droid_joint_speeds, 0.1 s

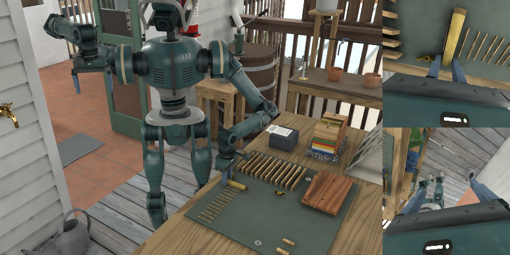R joints -10 128 33 112 -49 91 -143, 351 -300 444, 0 0 -100, 0 -100 0, 110. L joints 32 39 -53 103 -134 93 98, 409 203 24, 3 2 -100, 76 -65 1, 27. Torso joints 484. Base. Camera 1578 -11 920, -88 5 -47, 7 100 -3

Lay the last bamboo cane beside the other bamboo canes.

[0.00, 0.00, 0.00, 0.00, 0.00, 0.00, 0.00, 0.00, 0.00, -0.01, -0.01, -0.02, 0.00, 0.00, -0.01, 1.00, 0.000, 0.000, 0.000, 0.00]
